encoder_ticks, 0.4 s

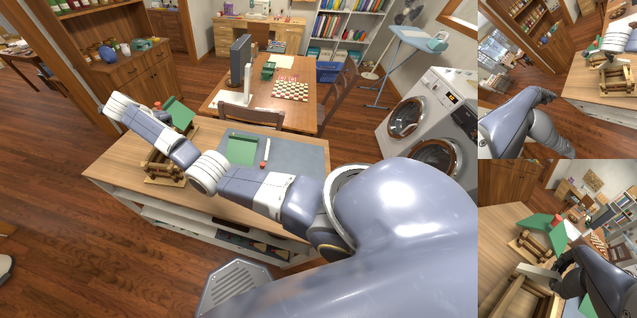R joints -28 74 -1 29 -34 -84 63, 694 7 192, 5 -2 -100, 80 -59 5, 11, tips 15 33 124, 24 59 125, 6 60 125, -10 43 56, -22 41 51. L joints 61 95 -41 97 79 -107 30, 465 306 427, 0 0 -100, -100 0 0, 96, tips 15 12 123, 21 -106 124, 4 -106 125, -13 -107 122, -28 -104 102. Torso joints 630. Base. Head -28 51. Camera 101 -34 646, 55 -30 -78, -47 -88 0
1725,2891,2032,2372,1658,1090,2770,11,15,33,124,24,59,125,6,60,125,-10,43,56,-22,41,51,2745,3125,1577,3154,2943,832,2390,96,15,12,123,21,-106,124,4,-106,125,-13,-107,122,-28,-104,102,630,0,0,2048,1727,2631

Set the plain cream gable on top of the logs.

1726,2874,2032,2372,1659,1105,2779,0,16,49,119,22,50,122,6,53,122,-10,43,56,-21,41,51,2745,3125,1577,3155,2943,832,2390,96,15,12,123,21,-106,124,4,-106,125,-13,-107,122,-28,-104,102,630,0,0,2048,1728,2630
